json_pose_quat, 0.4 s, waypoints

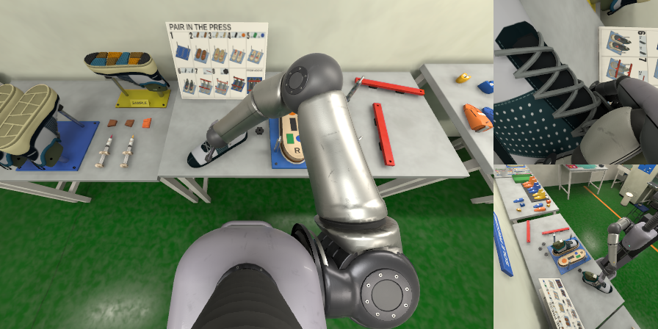R 499 97 864, 25 -32 -91, 78 62 0, 68, tips 15 -1 105, 18 79 105, 3 80 105, -10 78 102. Base. Head 0 66. Camera 112 0 1442, 41 0 -91, 0 -100 0
{"arm": {"position": [0.499, 0.097, 0.864], "rotation": [0.186, 0.426, 0.881, -0.091], "gripper": 0.068, "thumb": [0.015, -0.001, 0.105], "index": [0.018, 0.079, 0.105], "middle": [0.003, 0.080, 0.105], "ring": [-0.010, 0.078, 0.102]}, "base": [0.000, 0.000, 0.000], "head": [0.000, 1.151]}

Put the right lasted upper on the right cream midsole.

{"arm": {"position": [0.499, 0.097, 0.872], "rotation": [0.187, 0.426, 0.880, -0.090], "gripper": 0.053, "thumb": [0.014, 0.042, 0.098], "index": [0.017, 0.056, 0.104], "middle": [0.003, 0.068, 0.104], "ring": [-0.009, 0.073, 0.102]}, "head": [0.002, 1.150]}
